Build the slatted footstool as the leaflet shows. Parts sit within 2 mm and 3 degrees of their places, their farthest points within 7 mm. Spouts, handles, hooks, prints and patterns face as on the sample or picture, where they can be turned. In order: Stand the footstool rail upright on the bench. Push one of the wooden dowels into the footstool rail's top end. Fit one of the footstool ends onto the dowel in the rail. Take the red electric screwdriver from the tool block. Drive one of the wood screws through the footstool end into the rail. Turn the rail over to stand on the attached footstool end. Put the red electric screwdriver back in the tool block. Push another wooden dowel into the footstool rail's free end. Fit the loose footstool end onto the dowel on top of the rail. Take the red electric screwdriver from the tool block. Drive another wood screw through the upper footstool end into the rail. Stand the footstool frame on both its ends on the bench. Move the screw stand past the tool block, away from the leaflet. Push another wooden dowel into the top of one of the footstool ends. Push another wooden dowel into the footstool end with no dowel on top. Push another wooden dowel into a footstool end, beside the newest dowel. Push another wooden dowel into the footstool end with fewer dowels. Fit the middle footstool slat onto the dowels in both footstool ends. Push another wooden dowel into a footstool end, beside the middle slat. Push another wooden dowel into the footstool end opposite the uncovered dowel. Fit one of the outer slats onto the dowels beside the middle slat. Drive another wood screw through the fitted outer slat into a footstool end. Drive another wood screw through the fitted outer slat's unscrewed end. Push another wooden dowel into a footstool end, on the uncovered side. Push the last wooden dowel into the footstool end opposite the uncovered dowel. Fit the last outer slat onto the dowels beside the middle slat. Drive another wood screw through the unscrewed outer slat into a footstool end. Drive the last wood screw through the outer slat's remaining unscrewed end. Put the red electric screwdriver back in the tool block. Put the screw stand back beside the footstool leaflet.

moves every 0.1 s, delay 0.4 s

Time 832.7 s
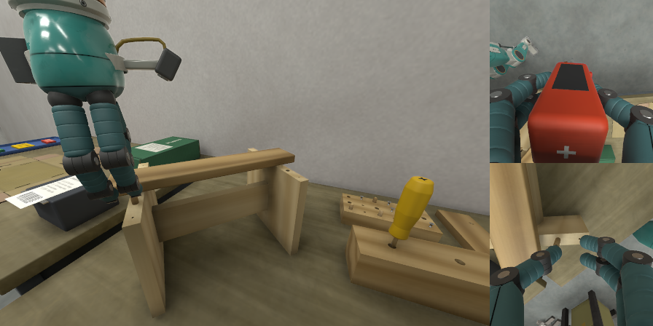C522 R466522292502600502542501409020t500481645i512518646m488517646e538457284 L369482240499600498416500554035t500525644i512473646m488473646e373446171 E500522

hold
hold
R500505500
R500511501500500501500
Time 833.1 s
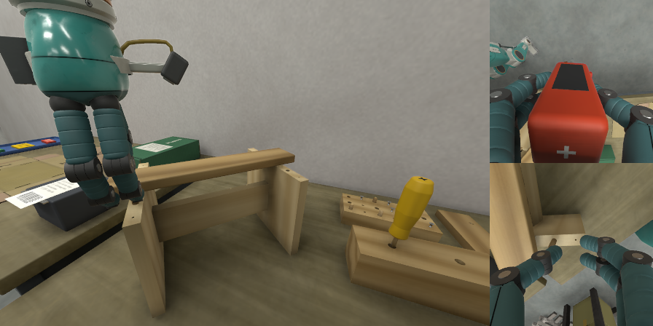C522 R466523292499600503542503409019t500481645i512518646m488517646e542457285 L369482240499600498416500554035t500525644i512473646m488473646e373446171 E500522

R500514501
R501515501
R500515501
R499512501t500497501
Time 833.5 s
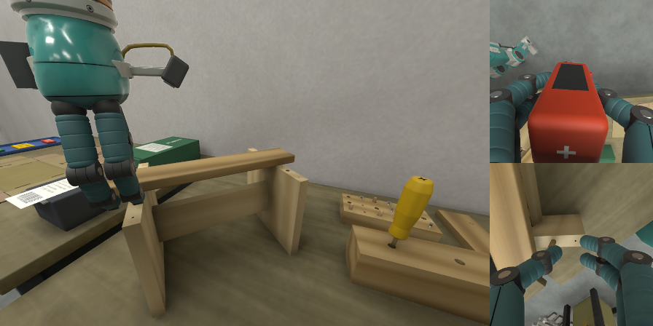C522 R466524292499600503542503409019t500481645i512518646m488517646e542457285 L369482240499600498416500554035t500525644i512473646m488473646e373446171 E500522

R499511502t500497501
R500514501
R500515501t500495502
R501516500t500494503
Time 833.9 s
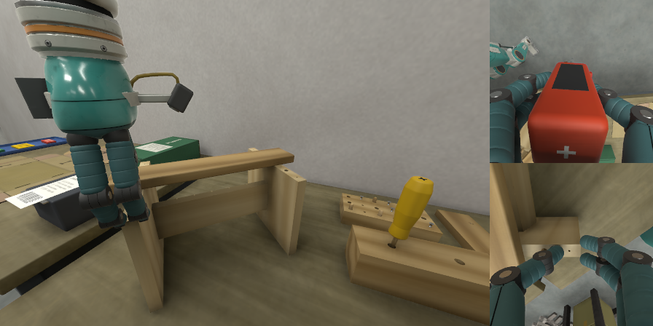C522 R466529292498600503542504409018t500483645i512518646m488517646e542461286 L369482240499600497416500554035t500525644i512473646m488473646e373446171 E500522

Rt500493504
Rt500491504
Rt500491505
Rt500490505m500501500
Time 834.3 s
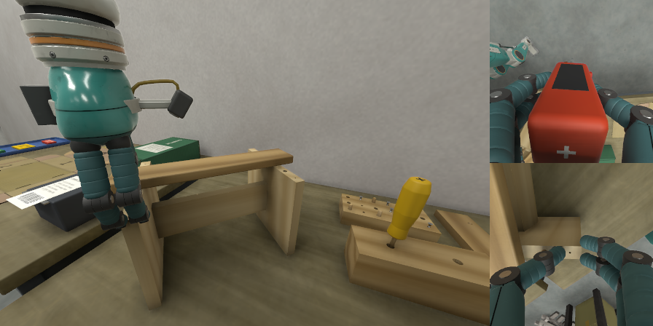C522 R465530293497600505542506409015t500485643i512518646m488517646e542462286 L369483240499600497416500554035t500525644i512473646m488473646e373446172 E500522

Rt500489506
R502513498t500488506
R503510497t500487506
R503508497t500487505
R502505497
R502503499t500489504
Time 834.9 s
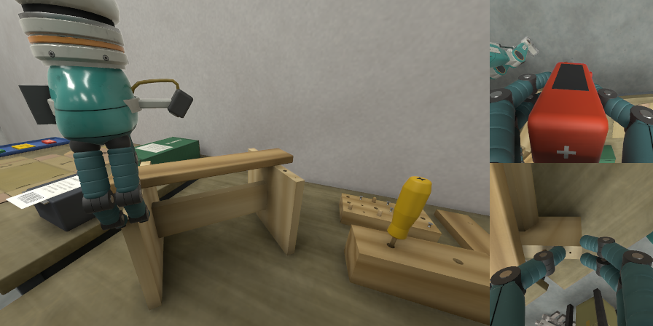C522 R465530293496600506542507409016t500485643i512518646m488518647e542462286 L369483240499600497416500554035t500525644i512473646m488473646e373446172 E500522

R501500500t500491503
R500500502499500499500
R499499503t500496500
R500494501t500499499
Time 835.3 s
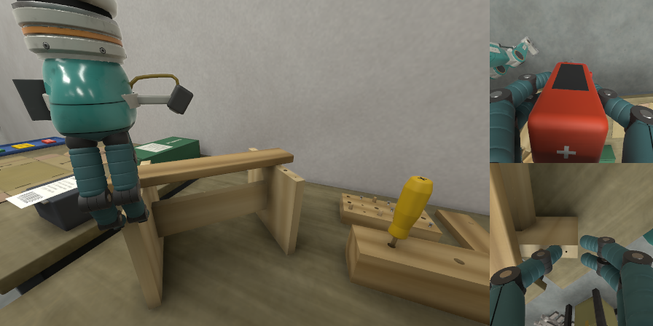C522 R466529292497600505542506409021t500480647i512518646m488518647e542461286 L369482240499600497416500554035t500525644i512473646m488473646e373446172 E500522

R500488500t500501499
R500486500t500504498
R499488502t500507498
R496492506499501499500t500506498
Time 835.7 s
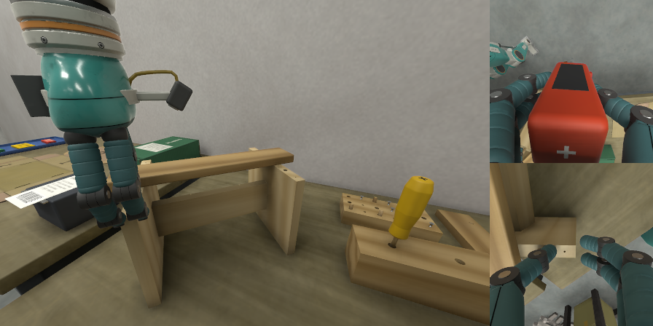C522 R466529292498600504542504409027t500474649i512518646m488518647e542461286 L369482240499600498416500554035t500525644i512473646m488473646e373446171 E500522

R493497509498502498500
R493500509498503498500t500502499
R495501507498502499500
R498501503499501500500
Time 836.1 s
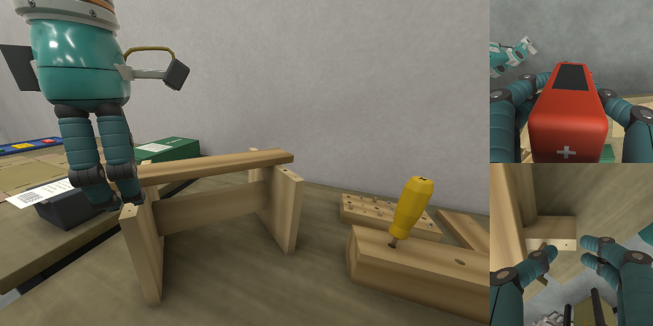C522 R466523292498600504542504409024t500477647i512518646m488518647e542458286 L369482240499600498416500554035t500525644i512473646m488473646e373446171 E500522

R500501501
hold
hold
R499501502501500501500
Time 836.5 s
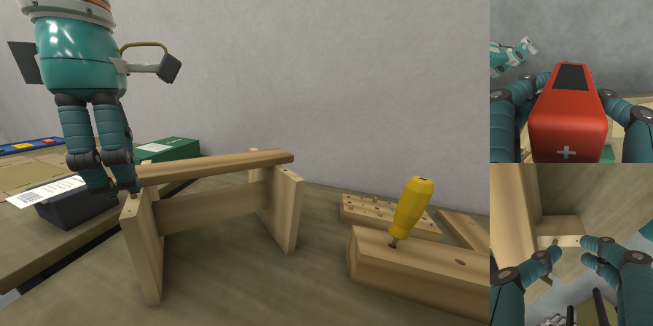C522 R463522296501600501539501408020t500481646i512518646m488518647e537459285 L369482240499600498416500554035t500525644i512473646m488473646e373446171 E500522

R498500503502500502500
R498500502
R499500501
R500501501501500500500
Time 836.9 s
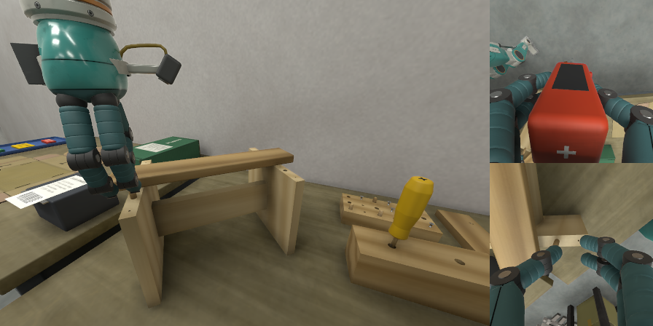C522 R463522296500600501539501408020t500481645i512518646m488518647e537459285 L369482240499600498416500554035t500525644i512473646m488473646e373446171 E500522

hold
R500500500
R500501499
R500506499
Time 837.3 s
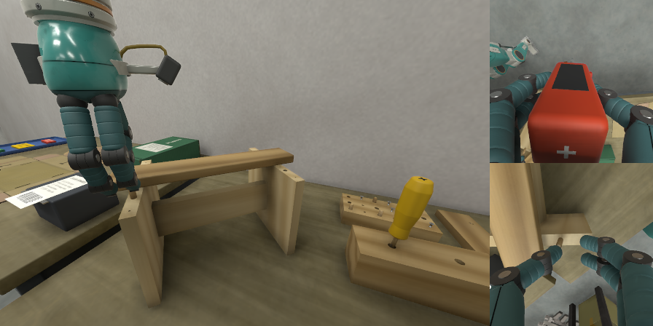C522 R462522297499600503539503408020t500481645i512518646m488518647e538459285 L369482240499600498416500554035t500525644i512473646m488473646e373446171 E500522

R500511499499501500500
R500514500
R501515500
R501517499
R501516500t500499501
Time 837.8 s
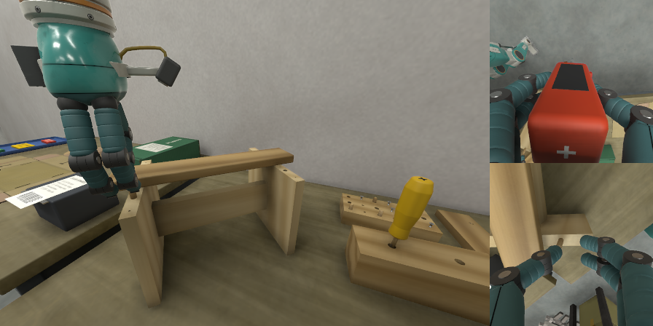C522 R462523297499600504539504408020t500481645i512518646m488518647e538459285 L369482240499600498416500554035t500525644i512473646m488473646e373446171 E500522

R501516500t500498502
R501517499
R501518498t500495504
Rt500493504
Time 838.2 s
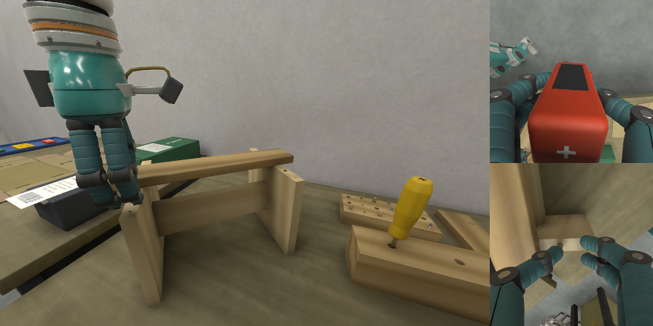C522 R462528297498600504538504407018t500482644i512518646m488518647e537462285 L369482240499600498416500554035t500525644i512473646m488473646e373446171 E500522

R502517497t500492505
R502517497t500490506
Rt500489507
Rt500488507
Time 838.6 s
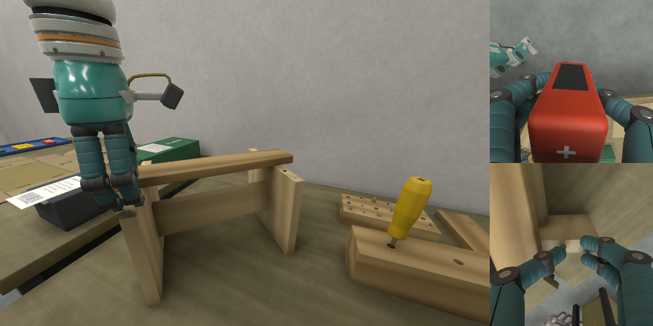C522 R461529299497600505537506407014t500486642i512518646m488518647e537463285 L369483240499600497416500554035t500525644i512473646m488473646e373446172 E500522

Rt500490505
R503515496t500493504m500499500
R503512495t500492504
R503509495
R503506495t500493504
R502503496t500493504
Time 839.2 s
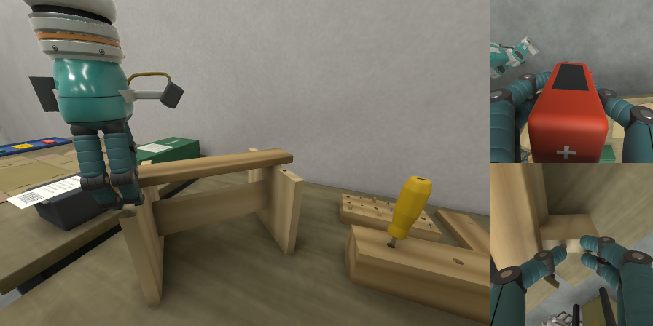C522 R461528299497600505537506407015t500486643i512518646m488518647e537463285 L369483240499600497416500554035t500525644i512473646m488473646e373446172 E500522

R501500498
R500499501
R499497503t500497502
R501489502t500499500
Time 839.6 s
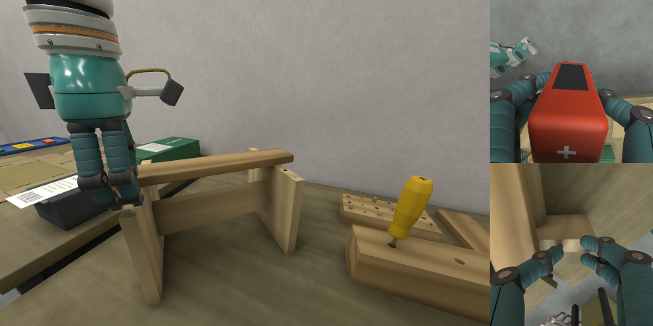C522 R462528297498600504538505408019t500482645i512518646m488518647e538462285 L369482240499600497416500554035t500525644i512473646m488473646e373446171 E500522

R506481501t500504498
R519481506500503500500
R534487512499506500500t500504498
R545494517499508500500e541494506
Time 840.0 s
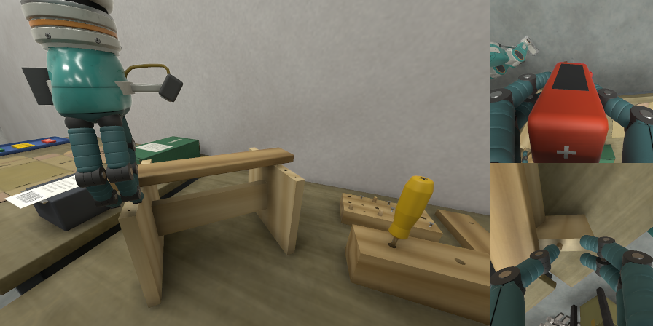C522 R462526297499600503538503407023t500477648i512518646m488517647e537462285 L369482240499600498416500554035t500525644i512473646m488473646e373446171 E500522

R548499520499508500500e544496504
R550500521499509500500e544498502
R550502520499509499500
R550501520499508499500
